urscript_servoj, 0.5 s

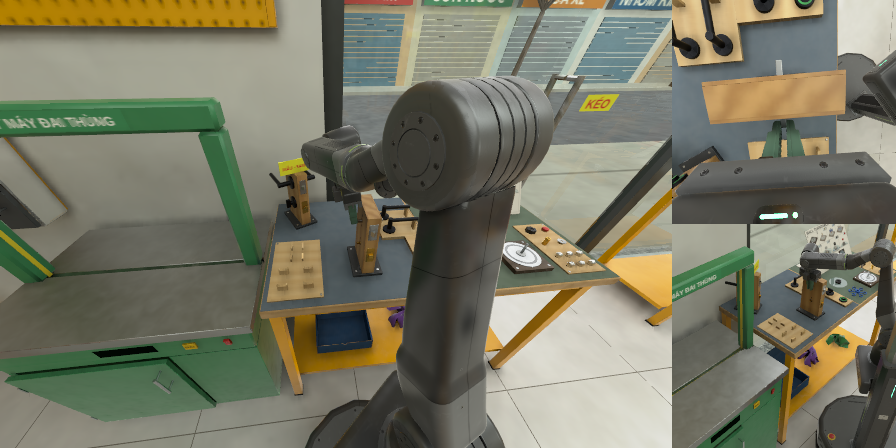R joints -73 26 76 -9 81 -69, 296 427 189, 14 -10 -99, -59 -80 0, 7. Torso joints 390. Base. Head 47 38. Camera -111 65 589, 54 58 -61, 73 -68 0
servoj([-1.2693, 0.4549, 1.3232, -0.1606, 1.4201, -1.2074])
rq_move(239)
set_torso([0.390])
set_base([0.000, 0.000, 0.0000])
set_head([0.8224, 0.6588])

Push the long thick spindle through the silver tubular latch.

servoj([-1.2687, 0.4567, 1.3195, -0.1610, 1.4229, -1.2083])
rq_move(209)
